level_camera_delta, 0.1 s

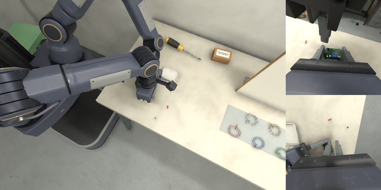R 20 596 237, 10 99 -10, -36 -6 -93, 13. L 1 634 263, -16 49 -85, -98 0 18, 59. Camera 649, -2 92 38, 100 2 0

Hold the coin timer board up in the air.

R505499485494516490501 L500502500500500500490
